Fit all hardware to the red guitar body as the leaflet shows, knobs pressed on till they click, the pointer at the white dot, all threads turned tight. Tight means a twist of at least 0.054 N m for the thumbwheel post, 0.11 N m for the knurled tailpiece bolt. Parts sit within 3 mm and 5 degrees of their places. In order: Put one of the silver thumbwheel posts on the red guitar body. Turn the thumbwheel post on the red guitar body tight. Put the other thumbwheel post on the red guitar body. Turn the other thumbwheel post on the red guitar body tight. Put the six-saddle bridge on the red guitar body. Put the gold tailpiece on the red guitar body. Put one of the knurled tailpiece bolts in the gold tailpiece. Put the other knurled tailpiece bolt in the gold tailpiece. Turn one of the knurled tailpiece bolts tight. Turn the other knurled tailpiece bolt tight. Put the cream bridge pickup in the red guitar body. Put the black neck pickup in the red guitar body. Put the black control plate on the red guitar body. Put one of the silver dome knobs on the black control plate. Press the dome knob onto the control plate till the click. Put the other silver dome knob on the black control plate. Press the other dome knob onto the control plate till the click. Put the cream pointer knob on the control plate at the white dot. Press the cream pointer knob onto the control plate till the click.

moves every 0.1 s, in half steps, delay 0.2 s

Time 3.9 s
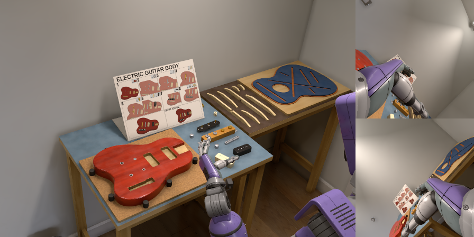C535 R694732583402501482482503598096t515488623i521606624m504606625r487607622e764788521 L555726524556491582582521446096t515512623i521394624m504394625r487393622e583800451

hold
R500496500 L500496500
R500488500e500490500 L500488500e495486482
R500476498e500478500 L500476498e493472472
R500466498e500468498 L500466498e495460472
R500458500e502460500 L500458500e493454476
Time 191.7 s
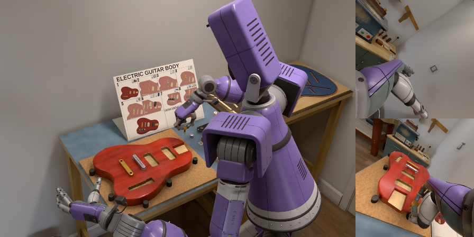C535 R521766601501600500412500452005t518532606i518560608m507545563r490542556e609735619 L443718465468500595594488532096t515512623i521394624m504394625r487393622e547752434

R410496440500470500500
R412498442500472500500
R410498442500472502500
R412500442500472502500
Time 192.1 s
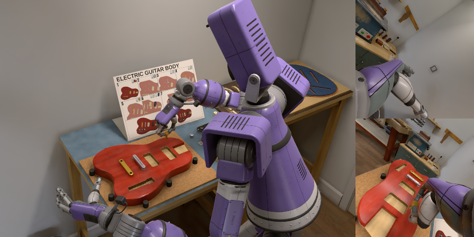C535 R498765586501600500427501431005t518532606i518560608m507545563r490542556e583738614 L443718465468500595594488532096t515512623i521394624m504394625r487393622e547752434

R412502442500472502500
R412502442500472502500
R410504440500472502500
R416508442500478500500
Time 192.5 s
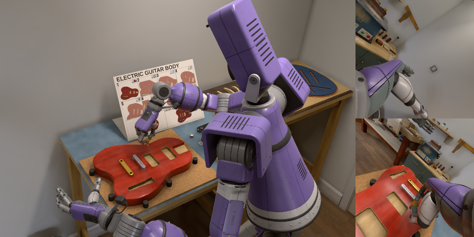C535 R481765575500600500442500419005t518532606i518560608m507545563r490542556e560734604 L443718465468500595594488532096t515512623i521394624m504394625r487393622e547752434

R424512449500486502500
R442518463500492502500
R467530479
R486528491
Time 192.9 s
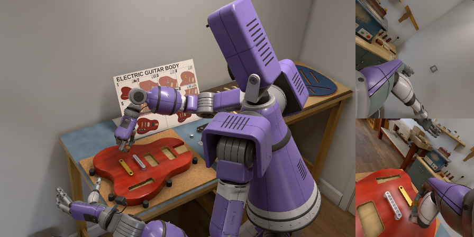C535 R462768563501600500455500411005t518532606i518560608m507545563r490542556e543726591 L443718465468500595594488532096t515512623i521394624m504394625r487393622e547752434

hold
R500502502
hold
R500500500
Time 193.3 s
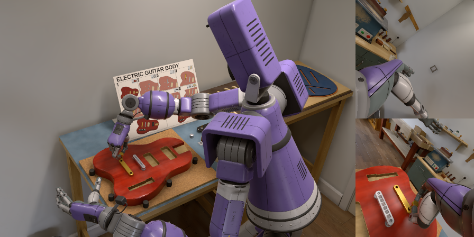C535 R461772562500600500455500411005t518532606i518560608m507545563r490542556e541726589 L443718465468500595594488531096t515512623i521394624m504394625r487393622e547752434

hold
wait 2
R498502500498500500500
R498504500496500498500
R498506502494500498500
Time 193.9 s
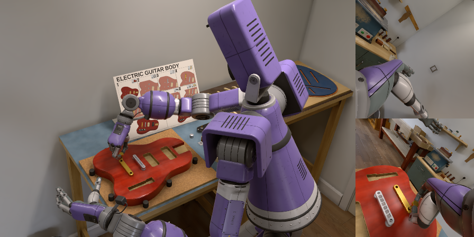C535 R461772562500600499455499411005t518532606i518560608m507545563r490542556e541726589 L443718465468500595594488531096t515512623i521394624m504394625r487393622e547752434

R498506502
R500506502
R500504500
R500506500
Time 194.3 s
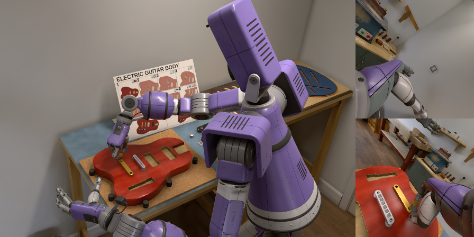C535 R460773562501600497455497411005t518532606i518560608m507545563r490542556e541725588 L443718465468500595594488531096t515512623i521394624m504394625r487393622e547752434

R500506500
R500508500
R500508500
R502510498
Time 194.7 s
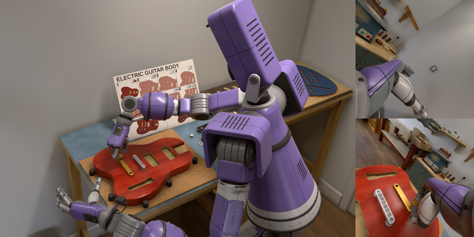C535 R460774562501600497455498411005t518532606i518560608m507545563r490542556e541725588 L443718465468500595594488531096t515512623i521394624m504394625r487393622e547752434

R500510498
R500510500
R500510500
R500510500
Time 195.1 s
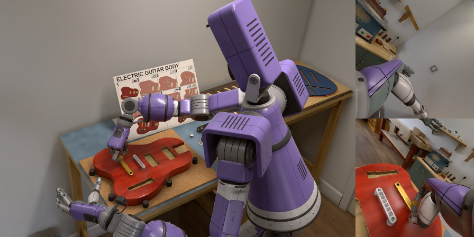C535 R460777562501600497455498411005t518532606i518560608m507545563r490542556e541726587 L443718465468500595594488531096t515512623i521394624m504394625r487393622e547752434

R500506500
R500504500
hold
hold
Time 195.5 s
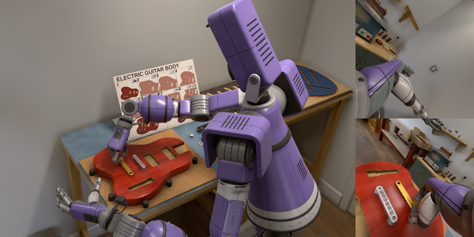C535 R460778562501600497455498411005t518532606i518560608m507545563r490542556e541726587 L443718465468500595594488531096t515512623i521394624m504394625r487393622e547752434

hold
R500502500t500502499i501496499
Rt499500500i500499500
Rt500499500i500501500
Rt500498500i500502500
Rt500497500i500502500
Rt500497500i500503500
hold
Rm500499505r500499504
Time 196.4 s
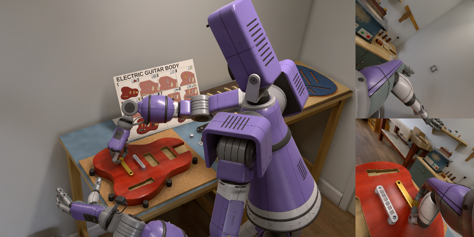C535 R460779562501600497455498411009t518530606i518563608m507545563r490542556e541726587 L443718465468500595594488531096t515512623i521394624m504394625r487393622e547752434

Rm500500506r500499505
Rm500500506r500500506
Rm500500506r500499506
Rm500499505r500499505
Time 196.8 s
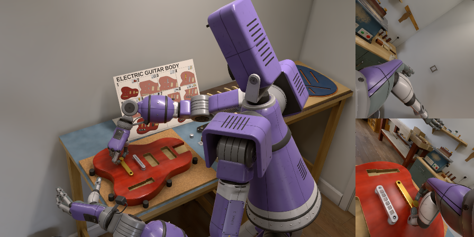C535 R460779562501600497455498411011t518528606i518565608m507544568r490541560e541726587 L443718465468500595594488531096t515512623i521394624m504394625r487393622e547752434

hold
R502486500t499497500i499504499
R504464502m500500501
R519448515500504500500
